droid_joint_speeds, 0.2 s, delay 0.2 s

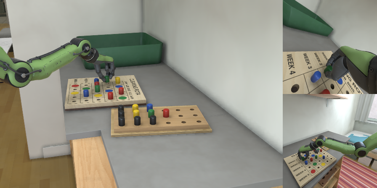R joints 38 0 66 -55 0, 732 -157 857, 22 0 -97, 97 0 22, 15, tips 14 31 124, 24 61 126, 6 62 125, -10 43 57. Torso joints 680. Base. Camera -211 -1211 1299, 70 63 -35, 66 -75 -1

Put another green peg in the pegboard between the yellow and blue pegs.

[-0.01, 0.00, -0.07, 0.08, 0.00, 0.99, -0.006, -0.029, 0.010, 0.005, 0.020, 0.007, 0.000, 0.007, 0.004, 0.000, 0.000, 0.000, 0.000, 0.000, 0.000, 0.00]
